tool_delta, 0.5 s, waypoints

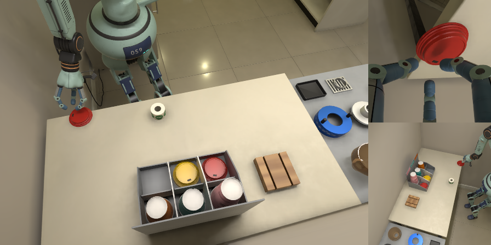R -444 777 507, -20 84 -50, 22 -46 -86, 36, tips 0 -27 146, 22 13 145, -22 13 146. Base. Camera 823, 0 88 48, 100 0 0

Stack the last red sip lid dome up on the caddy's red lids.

R495479500461515506504t500498500i502502501m498501501 B500500500
